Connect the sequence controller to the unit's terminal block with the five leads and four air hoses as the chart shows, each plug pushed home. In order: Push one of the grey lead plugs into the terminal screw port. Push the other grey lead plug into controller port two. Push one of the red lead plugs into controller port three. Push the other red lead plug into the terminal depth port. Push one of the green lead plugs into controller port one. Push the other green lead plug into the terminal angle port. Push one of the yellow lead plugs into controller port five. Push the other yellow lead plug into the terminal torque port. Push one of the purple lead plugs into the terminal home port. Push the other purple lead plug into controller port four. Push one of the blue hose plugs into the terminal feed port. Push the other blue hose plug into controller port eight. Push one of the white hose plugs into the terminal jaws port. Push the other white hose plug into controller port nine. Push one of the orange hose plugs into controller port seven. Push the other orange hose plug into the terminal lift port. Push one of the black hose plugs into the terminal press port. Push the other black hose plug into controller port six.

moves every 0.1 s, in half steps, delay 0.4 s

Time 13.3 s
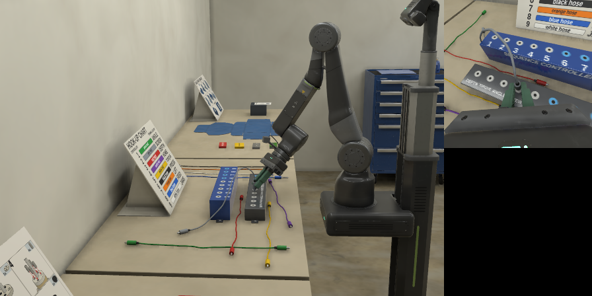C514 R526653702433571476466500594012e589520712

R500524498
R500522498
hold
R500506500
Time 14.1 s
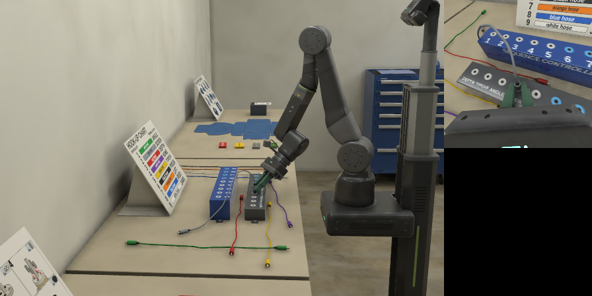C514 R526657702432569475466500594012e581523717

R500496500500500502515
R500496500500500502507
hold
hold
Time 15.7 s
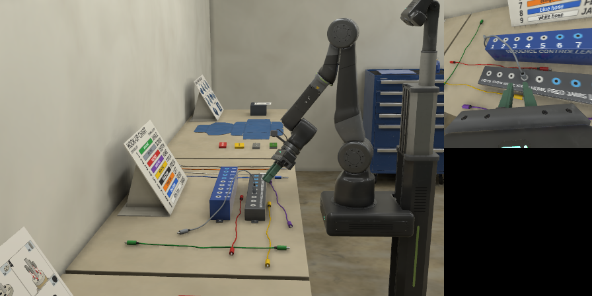C514 R536647701436571473485524596019e605517706

R465496445453542468500
R459496441455542468500
R453498442457542467500
R449496444459542467500
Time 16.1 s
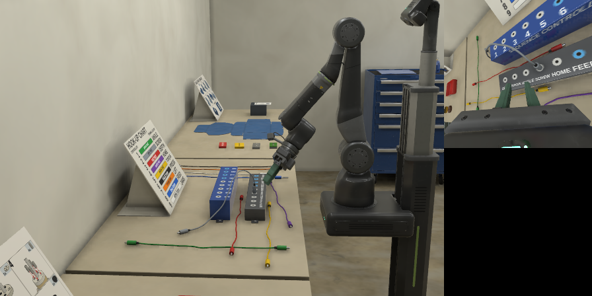C514 R535646691440573467518552583027e607516703

R445496444463544467500
R441498447465544465500
R437500447467544467500
R434502451471544466500
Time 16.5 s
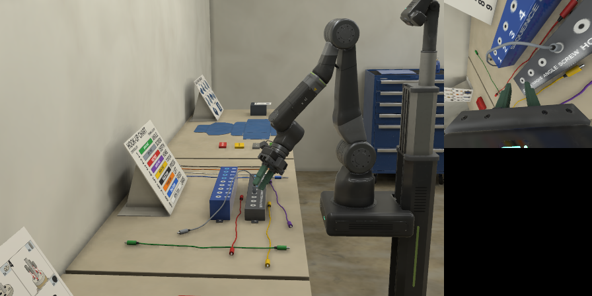C514 R526646677447574459557567547027e600517700

R434504451473544468500
R432508455475546470500
R430512460480546472500
R431514464484548473500
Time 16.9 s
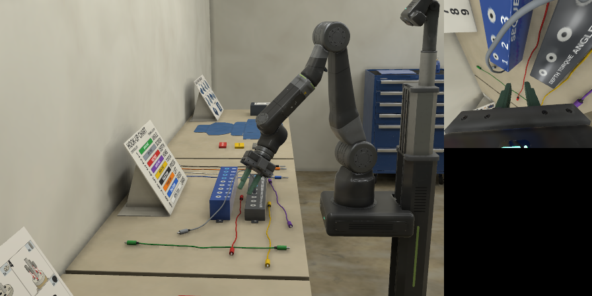C514 R514645665453576456582556509027e590520695

R431518466484548475500
R429520468486548477500
R425524470488550477500
R425526470488550479500
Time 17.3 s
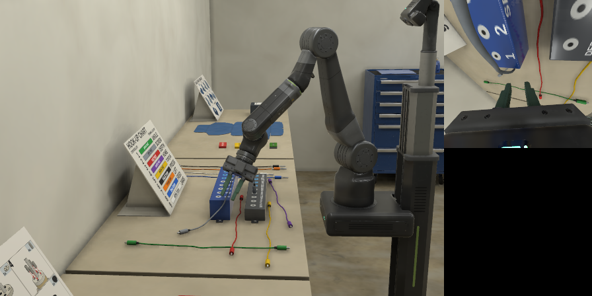C514 R499648656457579458590534472027e578524688

R429532472489548483500
R442534479491542487500
R461532485493532491500
R481520492496518494500
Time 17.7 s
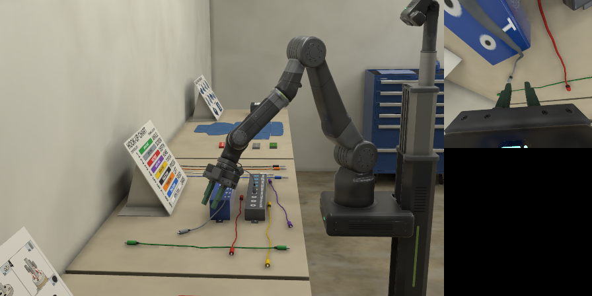C514 R483652648458584465579514440027e567531679

hold
hold
hold
hold
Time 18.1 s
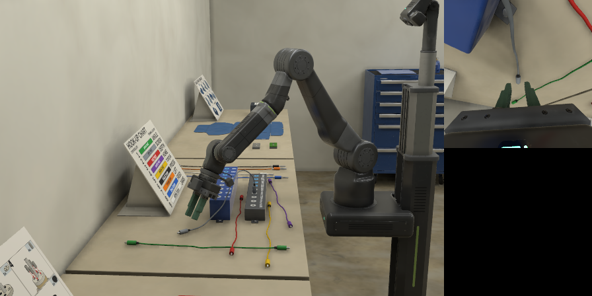C514 R470660643458586472558501419027e557540672

hold
R502496504
hold
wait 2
R492512495
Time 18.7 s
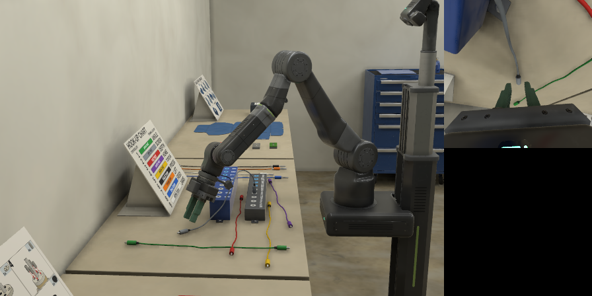C514 R470661643458587472556500417027e556541671

R483526487
R481532484
R487528487
R491522493
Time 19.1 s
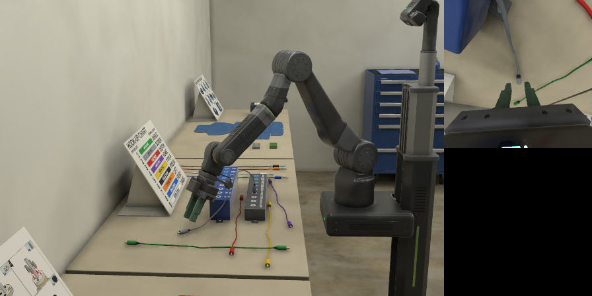C514 R469660643458586472556500417027e556541672

R496520498
R498512502
hold
R502498502
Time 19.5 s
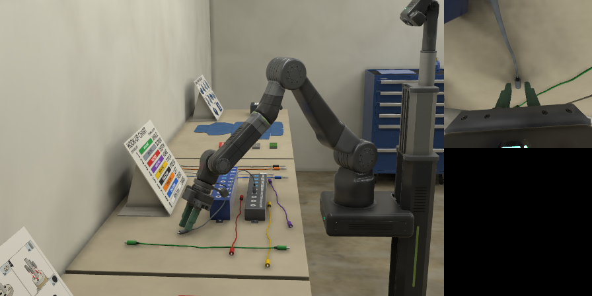C514 R466667640458587472556500417027e551546669

hold
R502498502500502500472
hold
hold
hold
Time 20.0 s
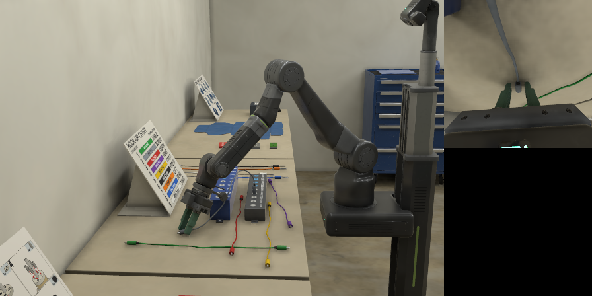C514 R465669640458587472556500417027e549548668

hold
hold
hold
hold
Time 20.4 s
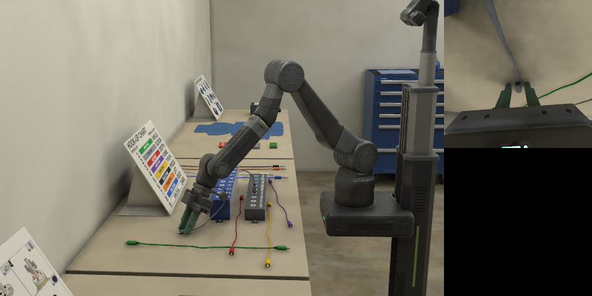C514 R465669640458587473555500417027e549548668

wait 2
R500474502502496500500
R500452502508490499500
R495452506526470498500
R491468511542448499500
R495478516554434494500
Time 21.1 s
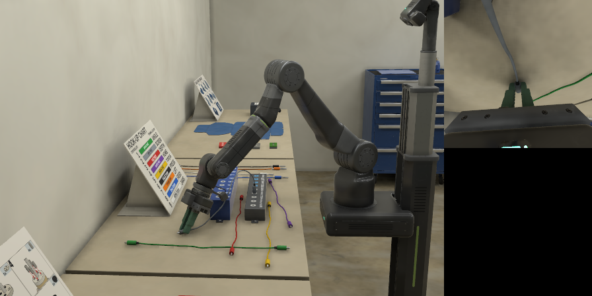C514 R465669640458587473555500417012e549548668

R504478524561432487500
R515472535567440480500
R526464546572452472500
R542454567577478465500
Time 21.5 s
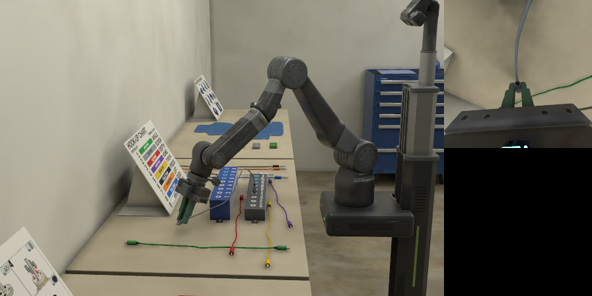C514 R464661641466592482576516437012e552545668

R553444584581504465500
R566440595580530471500
R576444596576546474500
R582462590567546466500
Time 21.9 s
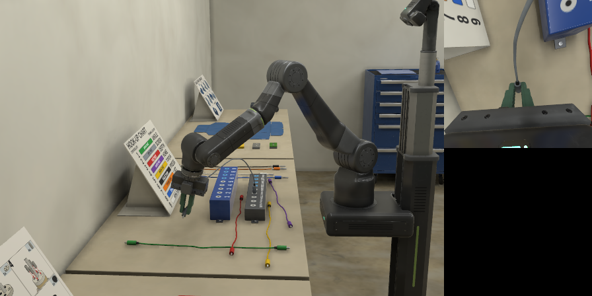C514 R467654649483597520596520483012e551548664

R581482576557538459500
R563500561535524467500
R544512550517512483500
R530516548505504494500
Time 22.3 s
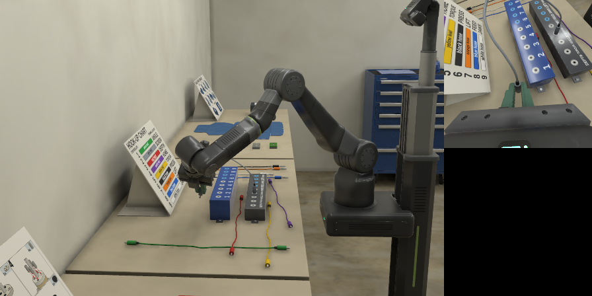C514 R481643668513572568595511470012e548554658

R523514540
R514508525
R507502509500500500500
hold
